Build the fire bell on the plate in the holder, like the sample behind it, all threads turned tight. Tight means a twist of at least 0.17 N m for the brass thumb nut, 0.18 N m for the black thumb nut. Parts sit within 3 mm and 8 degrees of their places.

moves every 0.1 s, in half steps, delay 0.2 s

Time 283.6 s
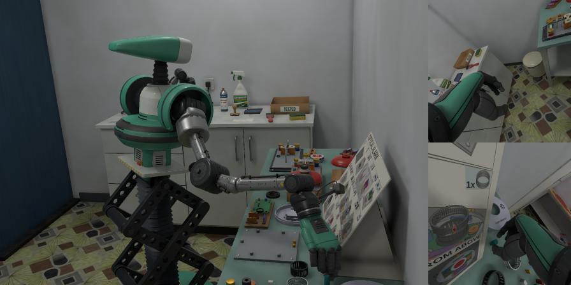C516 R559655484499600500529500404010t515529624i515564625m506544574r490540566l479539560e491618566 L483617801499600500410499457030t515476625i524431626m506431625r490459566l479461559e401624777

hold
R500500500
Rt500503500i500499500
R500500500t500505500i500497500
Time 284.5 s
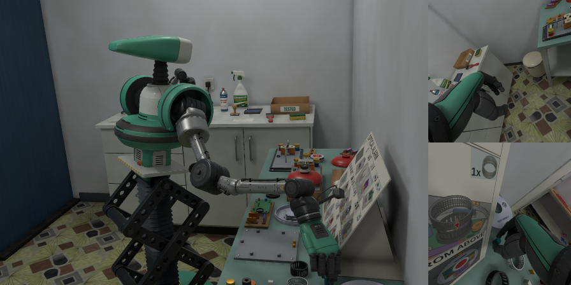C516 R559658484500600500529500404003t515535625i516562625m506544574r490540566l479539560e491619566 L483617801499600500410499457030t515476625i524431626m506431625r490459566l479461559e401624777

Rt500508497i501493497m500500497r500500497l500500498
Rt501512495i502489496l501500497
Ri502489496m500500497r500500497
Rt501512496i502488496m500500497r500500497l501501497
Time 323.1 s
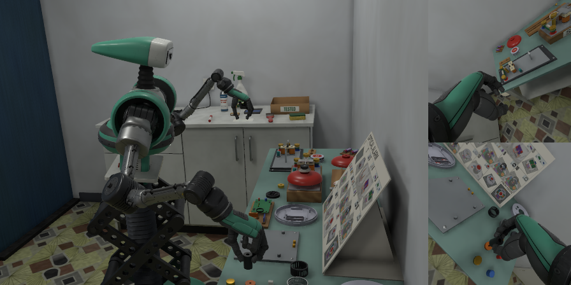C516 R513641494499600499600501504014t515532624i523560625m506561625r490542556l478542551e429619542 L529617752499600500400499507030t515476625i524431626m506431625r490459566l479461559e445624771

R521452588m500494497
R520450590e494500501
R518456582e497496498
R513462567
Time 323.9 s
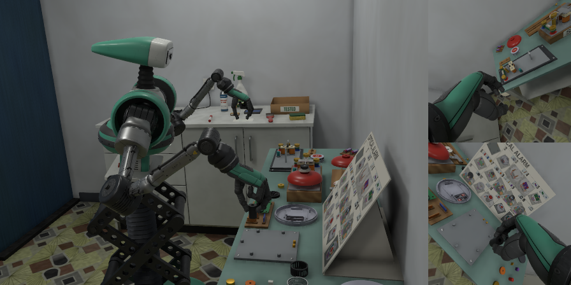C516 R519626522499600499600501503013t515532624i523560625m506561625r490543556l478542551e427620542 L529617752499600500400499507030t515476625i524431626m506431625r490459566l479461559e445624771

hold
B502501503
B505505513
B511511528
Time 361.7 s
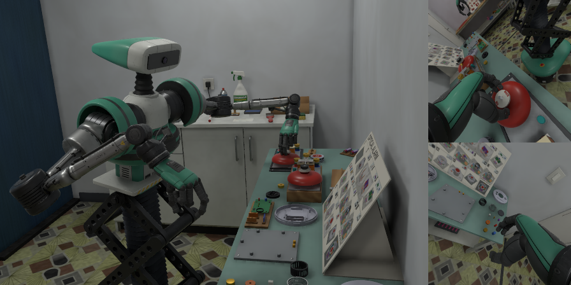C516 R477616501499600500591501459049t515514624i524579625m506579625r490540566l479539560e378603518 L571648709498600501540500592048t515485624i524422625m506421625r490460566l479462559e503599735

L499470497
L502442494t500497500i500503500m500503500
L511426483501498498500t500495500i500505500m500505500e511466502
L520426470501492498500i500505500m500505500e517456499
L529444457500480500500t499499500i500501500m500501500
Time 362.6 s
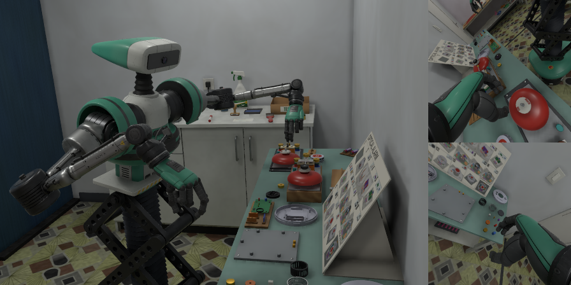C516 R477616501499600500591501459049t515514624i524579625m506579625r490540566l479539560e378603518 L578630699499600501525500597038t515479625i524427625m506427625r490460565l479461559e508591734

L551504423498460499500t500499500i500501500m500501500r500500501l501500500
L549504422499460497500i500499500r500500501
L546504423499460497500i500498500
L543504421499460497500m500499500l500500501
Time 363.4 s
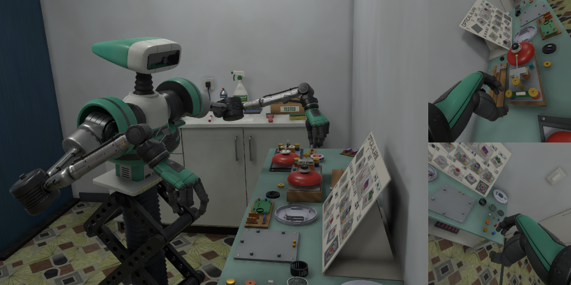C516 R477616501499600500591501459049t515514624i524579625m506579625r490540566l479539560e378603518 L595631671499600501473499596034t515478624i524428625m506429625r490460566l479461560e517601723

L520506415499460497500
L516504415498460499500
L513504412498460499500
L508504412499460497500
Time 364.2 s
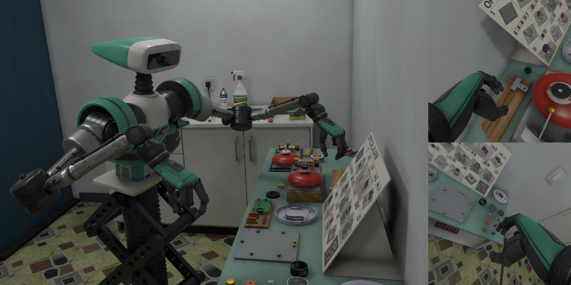C516 R477616501499600500591501459049t515514624i524579625m506579625r490540566l479539560e378603518 L603634634499600501423498564034t515478624i524428625m506428625r490460566l479461560e526609702

L497506411499460497500
L497510418501460498500
L497518426500462500500
L498536438500470500500
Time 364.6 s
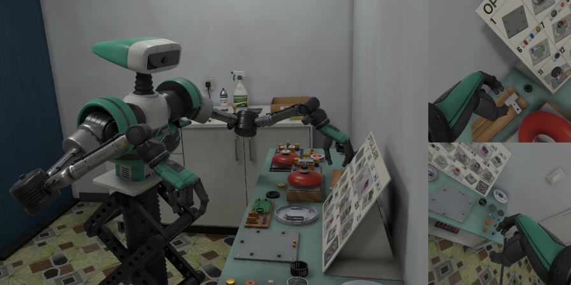C516 R477616501499600500591501459049t515514624i524579625m506579625r490540566l479539560e378603518 L603635616500600501409499541034t515478624i524428625m506428625r490460566l479461560e530611687

L498554453498480499500
L498564470
L499562487
L499540497
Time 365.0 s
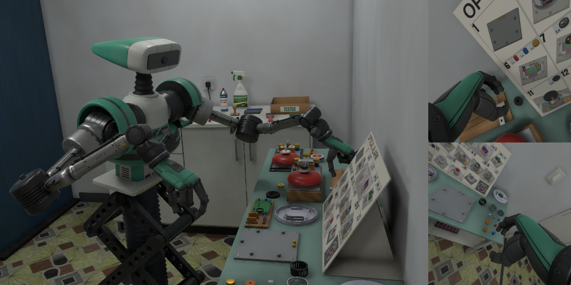C516 R477616501499600500591501459049t515514624i524579625m506579625r490540566l479539560e378603518 L602641605499600501403499524034t515478624i524428625m506428625r490460566l479461560e530613678

L500516500
L498500499500500500500
hold
hold
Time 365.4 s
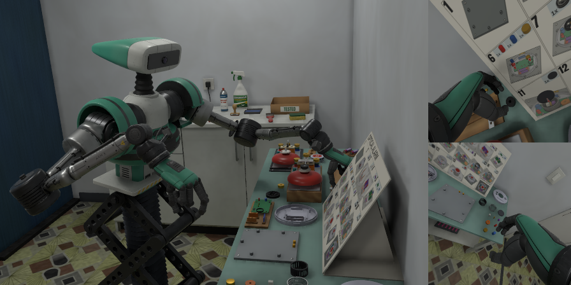C516 R477616501499600500591501459049t515514624i524579625m506579625r490540566l479539560e378603518 L602650603500600501403500523034t515478624i524428625m506428625r490460566l479461560e528616676

L500500500
hold
L500510500
L500528500e499504504
L500542500
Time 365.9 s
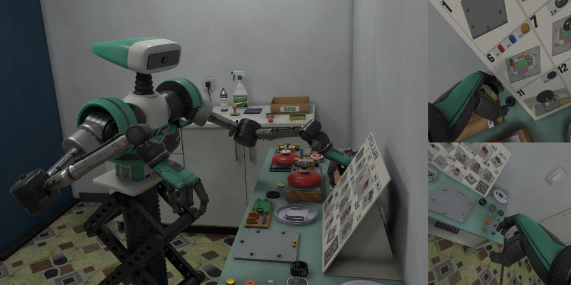C516 R477616501499600500591501459049t515514624i524579625m506579625r490540566l479539560e378603518 L602651603500600501403500522034t515478624i524428625m506428625r490460566l479461560e528616676

L502544501
L500538500
L500528500501500498500
L499516502
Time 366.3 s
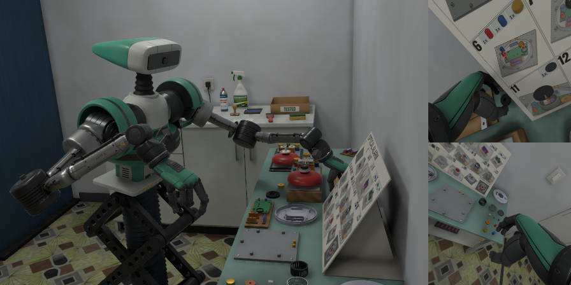C516 R477616501499600500591501459049t515514624i524579625m506579625r490540566l479539560e378603518 L602659603500600501403499522034t515478624i524428625m506428625r490460566l479461560e527618676

L500506500
hold
hold
Lt500494500i500505500m500505500
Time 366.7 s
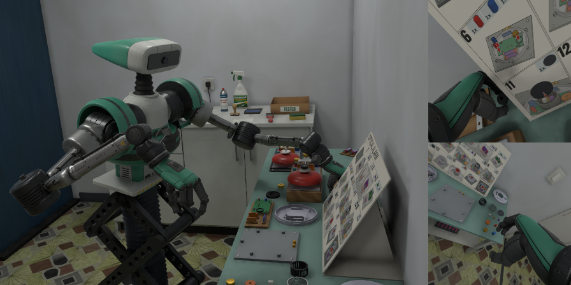C516 R477616501499600500591501459049t515514624i524579625m506579625r490540566l479539560e378603518 L602661603500600501403500522034t515478624i524428625m506428625r490460566l479461560e527619676

Lt500489500i500511500m500511500
Lt500497500i500501500m500501500l500500499
Lt500493498i500502499m500502499r500500498l500499498
Lt501488496i499503498m500503498r500500497l501500497
Lt501489497i499505499r500500497l501499497
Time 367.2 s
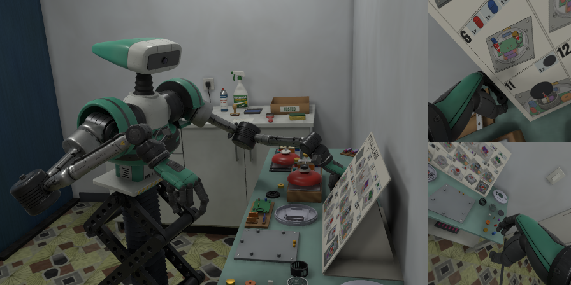C516 R477616501499600500591501459049t515514624i524579625m506579625r490540566l479539560e378603518 L602661603500600501403500523026t515473625i524433626m506433625r490460566l479461559e527619676

Li499506499m500506498r500500497
Lr500500497l501500498
Lr500500497l500500498
Lr500500497l500500498
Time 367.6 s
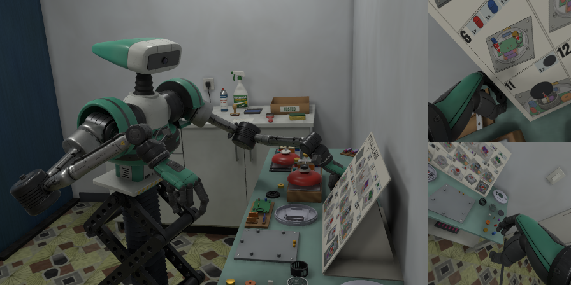C516 R477616501499600500591501459049t515514624i524579625m506579625r490540566l479539560e378603518 L602661603500600501403500523023t515470624i524433625m507433625r490460562l479460556e527619676

hold
Lr500499497l500499498
hold
hold
L500470500r500499498l500499498
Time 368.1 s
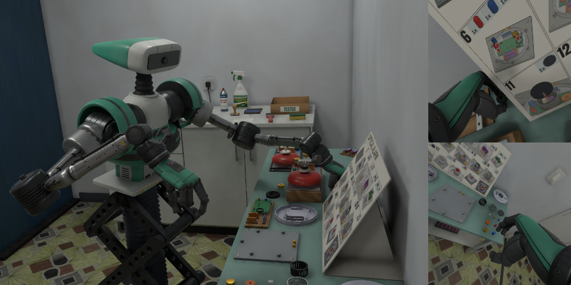C516 R477616501499600500591501459049t515514624i524579625m506579625r490540566l479539560e378603518 L602661603500600501403500522023t515471624i524433625m507433625r490459558l478460553e527619676

L499436502
L498404506
L493396517500498500500r500498499
L488402540500490500500
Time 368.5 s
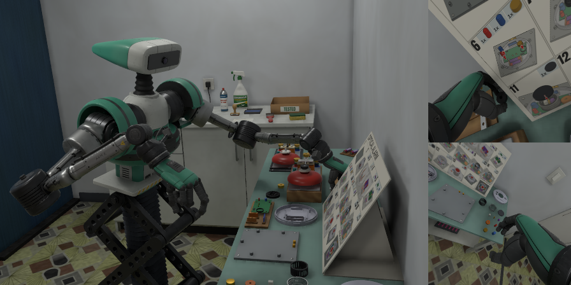C516 R477616501499600500591501459049t515514624i524579625m506579625r490540566l479539560e378603518 L602653603500600501403500522023t515471624i524433625m507433625r490458556l478459551e529616677

L481418564502482501500
L475446589502474501500e500488562
L470468603502470501500e492494577
L469484612502466501500e485498581
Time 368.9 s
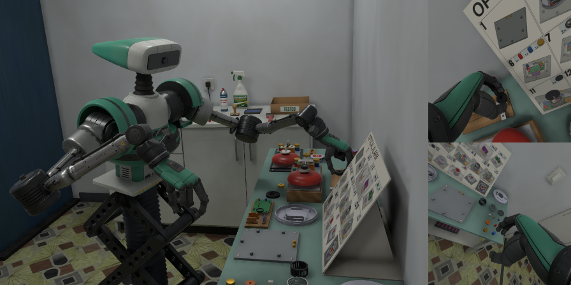C516 R477616501499600500591501459049t515514624i524579625m506579625r490540566l479539560e378603518 L600636610501600501401500516023t515471624i524433625m507433625r490457555l478458551e530613682

L468492613503466502500e478498579
L469492612503468502500
L467494610503468502500
L468494613502468501500
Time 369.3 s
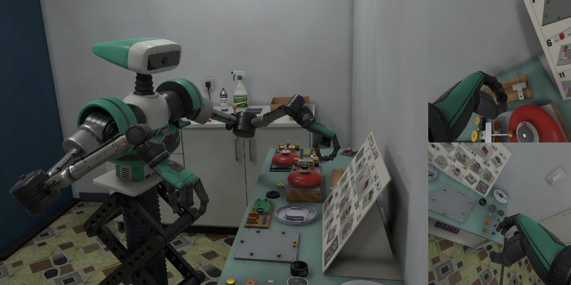C516 R477616501499600500591501459049t515514624i524579625m506579625r490540566l479539560e378603518 L593631634500600503400500491023t515471624i524433625m507433625r490457555l478458551e525612702

L468494613502468501500
L468492613502468501500
L468492613502468501500e456448584
L468492613504468501500e451428588
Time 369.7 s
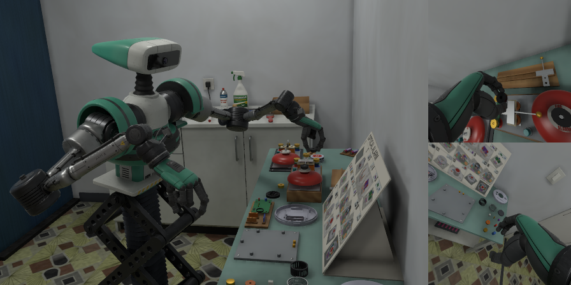C516 R477616501499600500591501459049t515514624i524579625m506579625r490540566l479539560e378603518 L586629656500600503405501470023t515471624i524433625m507433625r490457555l478458551e518607718

L467492610504470501500
L474494586502476501500e456364567
L482494555502484501500e466326537
L485496541502488501500e473336508
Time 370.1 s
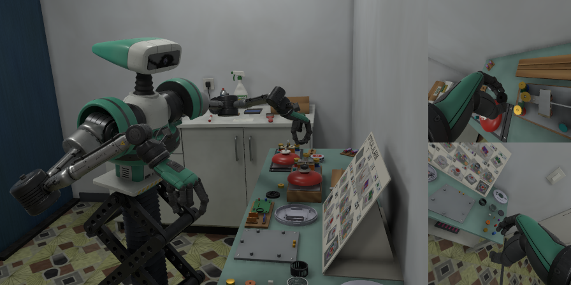C516 R477616501499600500591501459049t515514624i524579625m506579625r490540566l479539560e379604517 L579628679499600504413502450023t515471624i524433625m507433625r490457555l478458551e507587735

L486492546500486500500e467378502
L482500555502484501500e466422501
L480498578502478501500e456428502
L474510593502472501500
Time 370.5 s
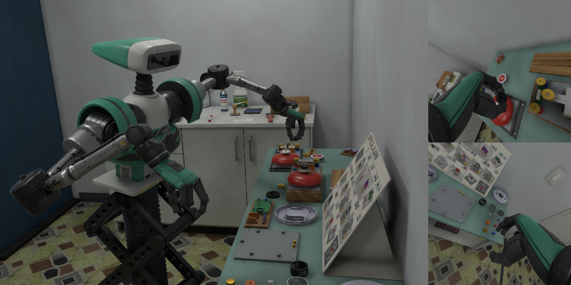C516 R477616501499600500591501459049t515514624i524579625m506579625r490540566l479539560e378603518 L576627688499600505419502442023t515471624i524433625m507433625r490457555l478458551e501561736

L477530585501474498500
L480554563503482499500
L488564536
L497558515
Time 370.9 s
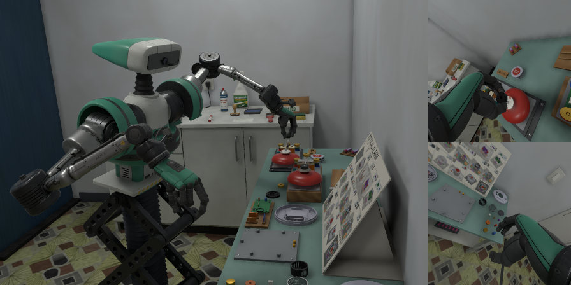C516 R477616501499600500591500459049t515514624i524579625m506579625r490540566l479539560e378603518 L572629704498600505429503430023t515471624i524433625m507433625r490457555l478458551e494552737

L501536503500500500500
hold
hold
hold
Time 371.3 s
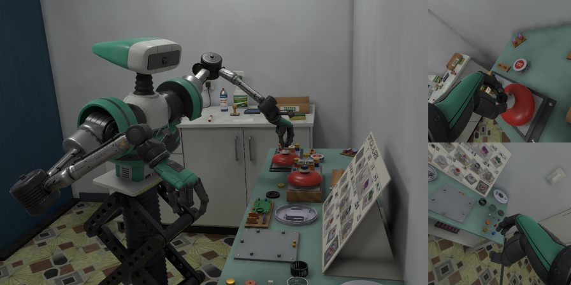C516 R477616501499600500591501459049t515514624i524579625m506579625r490540566l479539560e378603518 L571640709498600506432503427023t515471624i524433625m507433625r490457555l478458551e496554737

hold
L500482500
L500462500
L500440500
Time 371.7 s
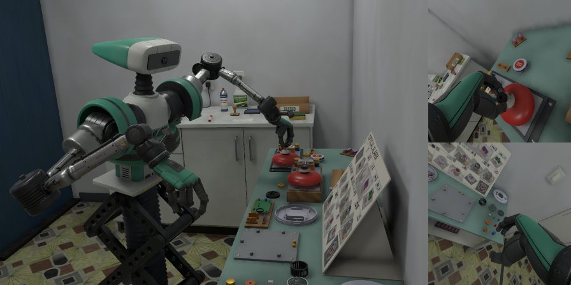C516 R477616501499600500591501459049t515514624i524579625m506579625r490540566l479539560e378603518 L570640708498600506432503427023t515471624i524433625m507433625r490457555l478458551e495553737

L498432499
L500436500
L500452500
L502474501
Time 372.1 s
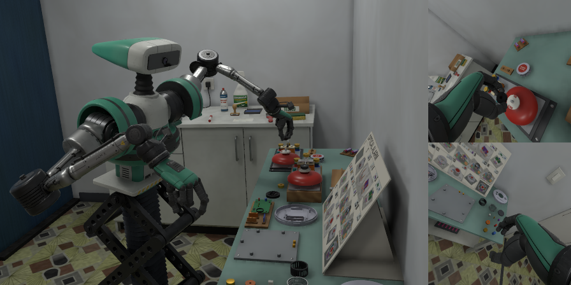C516 R477616501499600500591501459049t515514624i524579625m506579625r490540566l479539560e378603518 L570628708498600506432503427023t515471624i524433625m507433625r490457555l478458551e491548737

hold
hold
hold
L498498496500502500500
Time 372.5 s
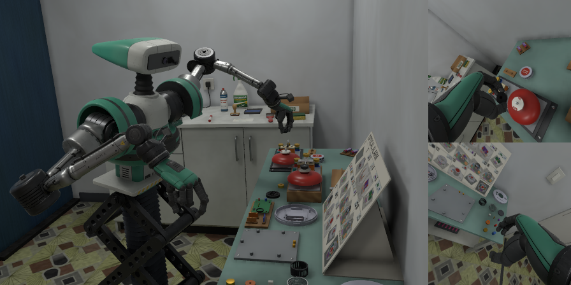C516 R477616501499600500591501459049t515514624i524579625m506579625r490540566l479539560e378603518 L571624708498600506432503427023t515471624i524433625m507433625r490457555l478458551e490548737

L497490483500510500500
L494478462498526499500
L488464442497542501500
L482450426497556501500e469498511
L478440421497564501500e464504514
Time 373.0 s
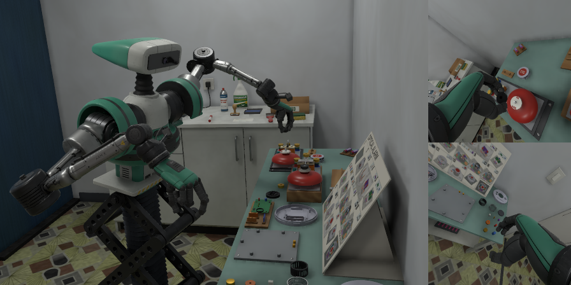C516 R477616501499600500591501459049t515514624i524579625m506579625r490540566l479539560e378603518 L570622705499600506426503433023t515471624i524433625m507433625r490457555l478458551e488547737

L474436423497568501500e463508516
L474434427496570502500e466510516
L473432432496570502500e471516514
L472432438496568502500e479522513
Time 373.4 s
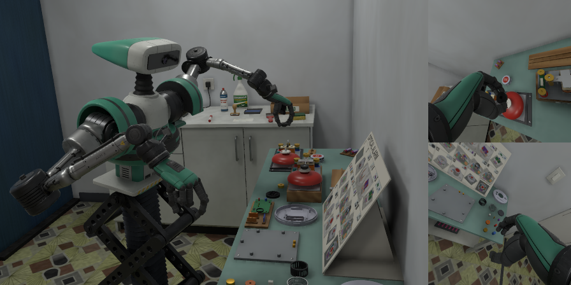C516 R477616501499600500591501459049t515514624i524579625m506579625r490540566l479539560e378603518 L566611689500600504405502469023t515471624i524433625m507433625r490457555l478458551e482547739

L470432444497564501500
L469434448497560501500
L469440456498556503500
L472446462498550503500e514518504
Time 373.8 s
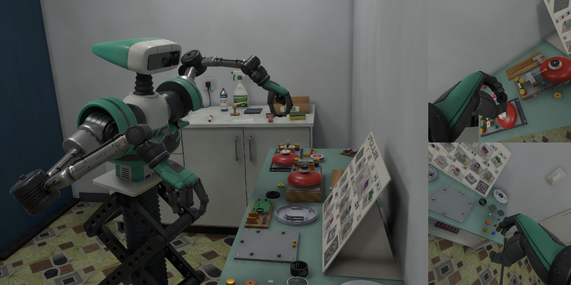C516 R477616501499600500591501459049t515514624i524579625m506579625r490540566l479539560e379604518 L560595675501600502402501522023t515471624i524433625m507433625r490457555l478458551e477552742

L477454470498540503500e513510502
L483466479499528502500e512506501
L489482491499516502500
L497494498
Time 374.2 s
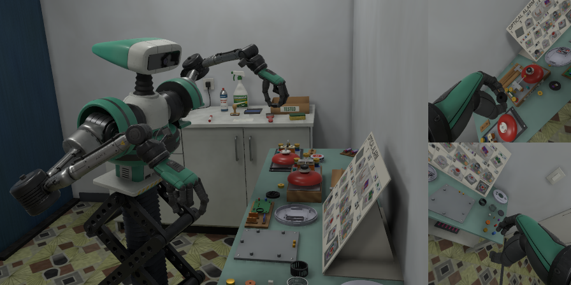C516 R477616501499600500591501459049t515514624i524579625m506579625r490540566l479539560e379604518 L555586668500600500413500549023t515471624i524433625m507433625r490457555l478458551e479554743

L500498500
hold
hold
L507524519500482500500
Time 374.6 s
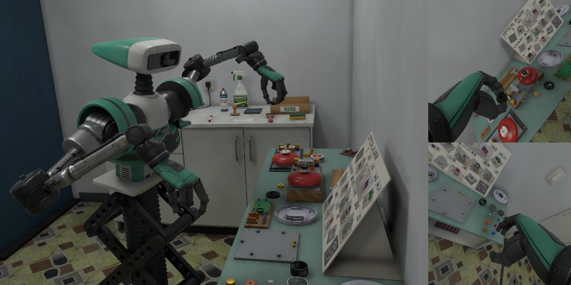C516 R477616501499600500591501459049t515514624i524579625m506579625r490540566l479539560e378603518 L554583666500600500417500555023t515471624i524433625m507433625r490457555l478458551e481555743

L515550539501462498500
L522570558503446499500
L526580565503438499500
L528586569503434499500
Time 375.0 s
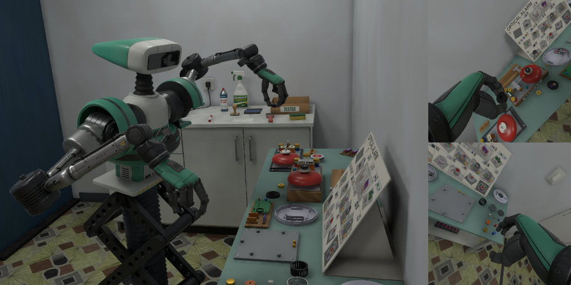C516 R477616501499600500591501459049t515514624i524579625m506579625r490540566l479539560e378603518 L556588670500600500411500545023t515471624i524433625m507433625r490457555l478458551e477553743

L528586569503432499500
L530586570504432498500
L531588569504432498500
L531588569504432498500
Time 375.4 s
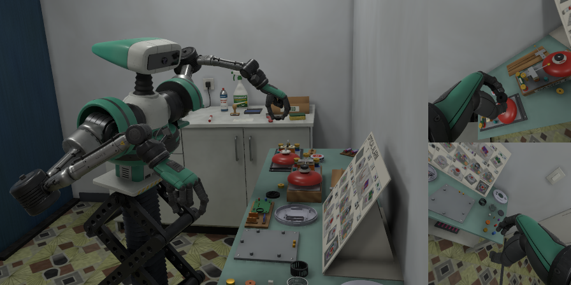C516 R477616501499600500591500459049t515514624i524579625m506579625r490540566l479539560e378603518 L561607686499600502400499495023t515471624i524433625m507433625r490457555l478458551e474544739

L528586569504432498500
L530586570505432496500
L528586567505434496500
L520578549504452498500
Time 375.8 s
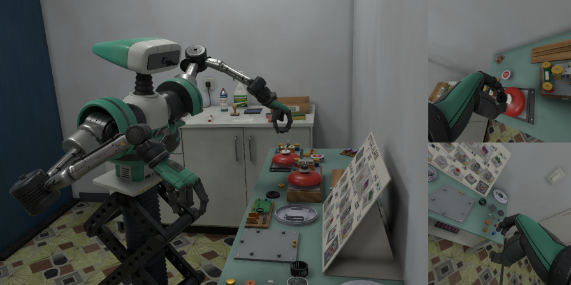C516 R477616501499600500591500459049t515514624i524579625m506579625r490540566l479539560e378603518 L567625700499600504413501450023t515471624i524433625m507433625r490457555l478458551e486547738

L512562529503472499500
L505534511503488499500t501492499m499506498
L501512503
hold
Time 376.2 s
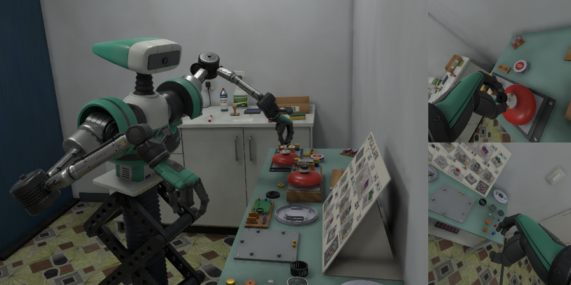C516 R477616501499600500591501459049t515514624i524579625m506579625r490540566l479539560e378603518 L570638709498600506431503428023t515471624i524433625m507433625r490457555l478458551e494554738

L498500499500500500500
L500496500t501488497i500506499m500506499
L500482500
L500462500
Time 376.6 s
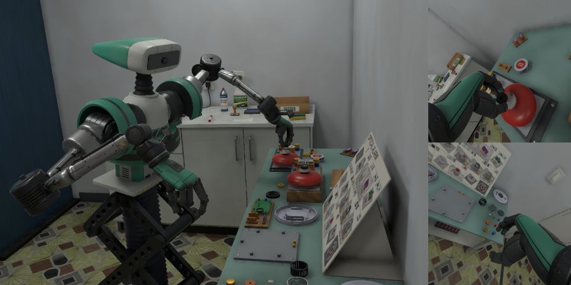C516 R477616501499600500591500459049t515514624i524579625m506579625r490540566l479539560e378603518 L570640709498600507432504427023t515472625i524434625m506434625r490457555l478458551e495555738

L500444500
L500434500
L500440500
L500454500
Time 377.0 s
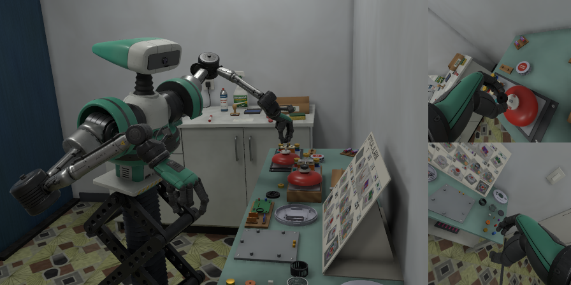C516 R477616501499600500591501459049t515514624i524579625m506579625r490540566l479539560e378603518 L571632709499600506432504427022t515471625i524435625m506434626r490457555l478458551e491551738

L500474500
hold
hold
hold
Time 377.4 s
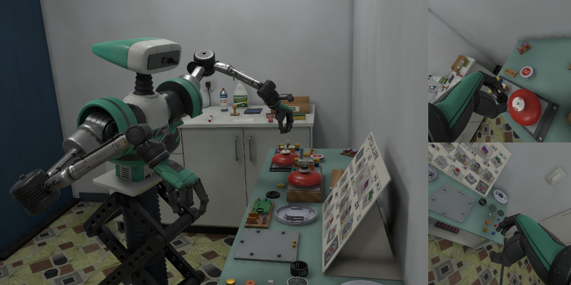C516 R477616501499600500591501459049t515514624i524579625m506579625r490540566l479539560e378603518 L570624709498600506432504427022t515471625i524435625m506434626r490457555l478458551e489550738

hold
L496496492500508500500
L490492479498520499500
L486484464497536501500
L479474452497548501500
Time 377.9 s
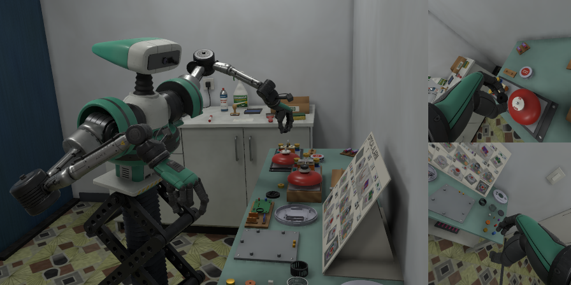C516 R477616501499600500591501459049t515514624i524579625m506579625r490540566l479539560e378603518 L570623707499600506428503431022t515471625i524435625m506434626r490457555l478458551e488549738

L474466445497558501500e451474501
L474464442497562501500e448476502
L477460444497564501500
L478458447497562501500
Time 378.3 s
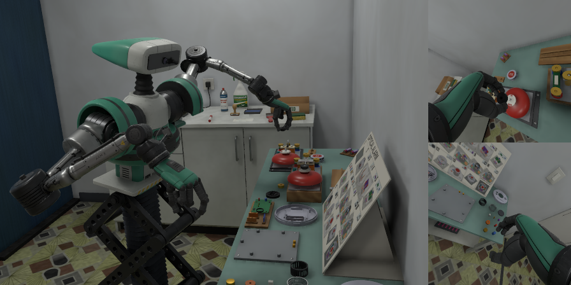C516 R477616501499600500591501459049t515514624i524579625m506579625r490540566l479539560e378603518 L566618698500600505409502458022t515471625i524435625m506434626r490457555l478458551e481545738

L480456451497562501500
L481456453499560502500e470504506
L482454455499558502500e479508506
L483452457498556503500e488512507
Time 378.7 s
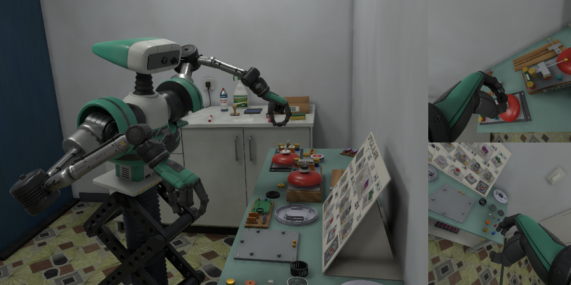C516 R477616501499600500591501459049t515514624i524579625m506579625r490540566l479539560e378603518 L562609687502600503400502500022t515471625i524435625m506434626r490457555l478458551e472544739

L484452458496554502500e497514508
L485450461499554502500e506512506
L485450461499554502500e514510504
L484450463499552502500e519508501
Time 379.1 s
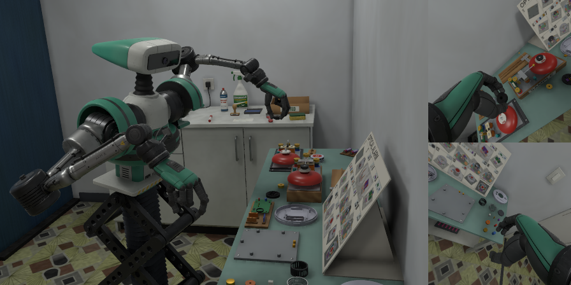C516 R477616501499600500591500459049t515514624i524579625m506579625r490540566l479539560e378603518 L559600678501600501408501538022t515471625i524435625m506434626r490457555l478458551e469546740

L486450464499548502500e523504498
L488454468499544502500e524500497
L489458473499536502500e523496494
L490466479499528502500e519494493
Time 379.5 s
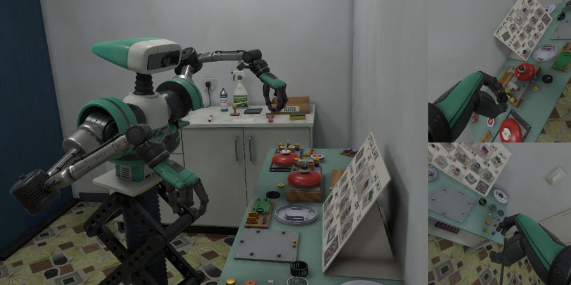C516 R477616501499600500591501459049t515514624i524579625m506579625r490540566l479539560e378603518 L556588670501600500429500570022t515471625i524435625m506434626r490457555l478458551e474547741

L493476486499520502500e515496496
L497488493e508498498
L498498499500504500500
hold
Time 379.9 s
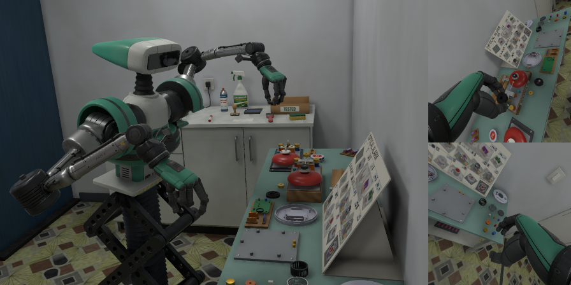C516 R477616501499600500591500459049t515514624i524579625m506579625r490540566l479539560e378603518 L554583666500600500440500580022t515471625i524435625m506434626r490457555l478458551e477546740

hold
hold
Le507512504
L500498500e520536513
Le531558518
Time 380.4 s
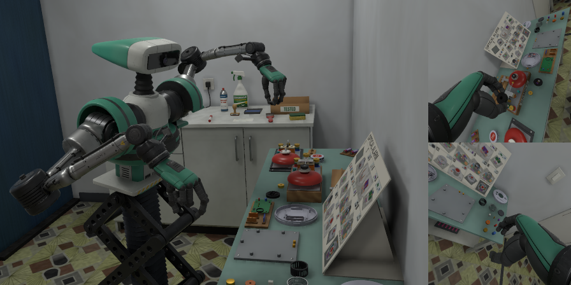C516 R477616501499600500591501459049t515514624i524579625m506579625r490540566l479539560e378603518 L554583666500600500441500581022t515471625i524435625m506434626r490457555l478458551e477547740

L501498503e537568517
Le537566513
Le536560507
Le532552502
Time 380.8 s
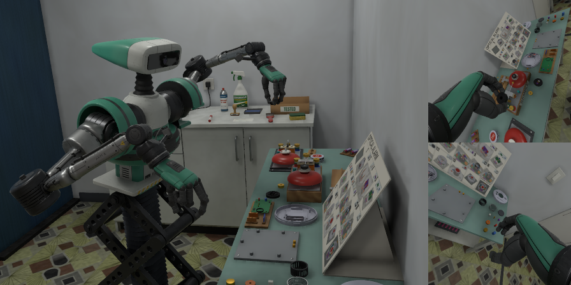C516 R477616501499600500591501459049t515514624i524579625m506579625r490540566l479539560e378603518 L554583667500600500441500581022t515471625i524435625m506434626r490457555l478458551e484559743

L500500500e529548500
Le526540498
Le524536497
Le518532498
